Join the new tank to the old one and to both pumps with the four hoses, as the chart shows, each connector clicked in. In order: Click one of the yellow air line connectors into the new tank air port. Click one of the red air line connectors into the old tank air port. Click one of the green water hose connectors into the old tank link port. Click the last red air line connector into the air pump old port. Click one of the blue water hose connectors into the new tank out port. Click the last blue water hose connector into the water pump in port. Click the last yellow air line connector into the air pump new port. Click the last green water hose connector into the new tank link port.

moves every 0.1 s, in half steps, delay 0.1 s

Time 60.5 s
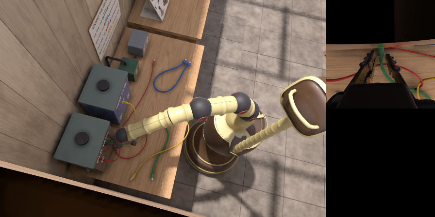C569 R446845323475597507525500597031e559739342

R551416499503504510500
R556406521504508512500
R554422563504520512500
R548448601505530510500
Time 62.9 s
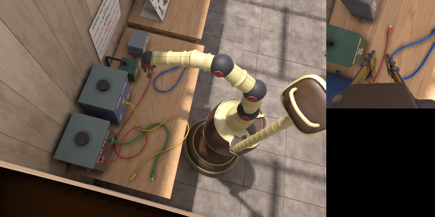C569 R494828451499595533600499506027e583720390

R535528612487530502500
R531522595489526502500
R522514565493518502500
R513506536497512501500
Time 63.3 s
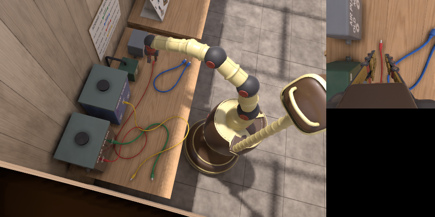C569 R500834475504598521599499483027e579728406

R507500517
R504500508500502500500
hold
hold
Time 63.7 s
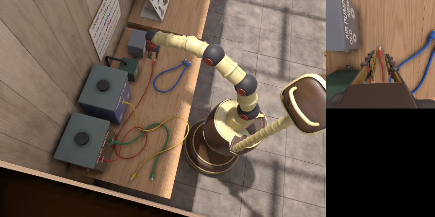C569 R502836480505598519598499478027e579730410

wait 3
R503496499
hold
R503496497
hold
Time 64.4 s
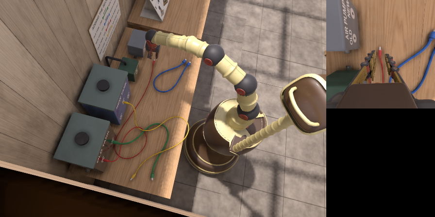C569 R502836480505598519598499478027e579731410

hold
hold
R499516496499502502500
R498536495497504501500
R497558490497506501500
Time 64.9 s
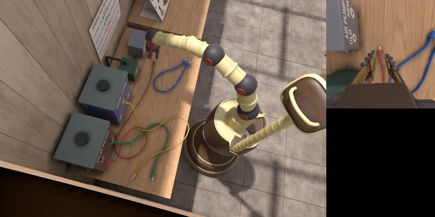C569 R502837480505598519597500478027e579731410

R494562492497506503500
R498560493
R501546498
R503534499
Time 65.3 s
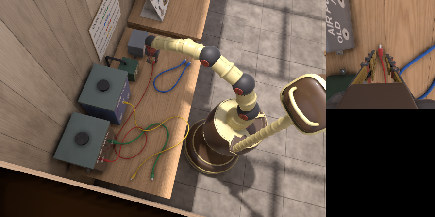C569 R501850479505598517597500474027e575737412

R503524497
R501512498
hold
R503502499500500500474
